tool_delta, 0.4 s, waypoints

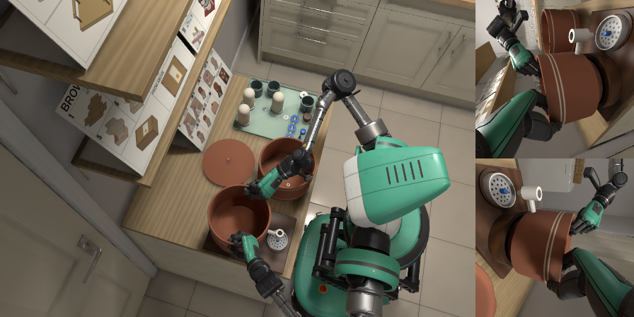R 35 1353 538, -78 58 26, -30 2 -95, 3, tips 16 39 124, 24 57 125, 7 57 126, -10 43 56, -22 41 51. L -26 1353 336, -78 58 25, -29 2 -96, 2, tips 16 -41 124, 23 -58 125, 8 -59 125, -10 -43 56, -22 -42 50. Base. Camera 1556, 0 90 43, 100 0 0

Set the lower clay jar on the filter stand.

R507500503500500500497t501530485i498488495m498484492r500499501l500500500 L507500502500500500498t501471485i497515493m498513494r500500500l501501500 B500500500
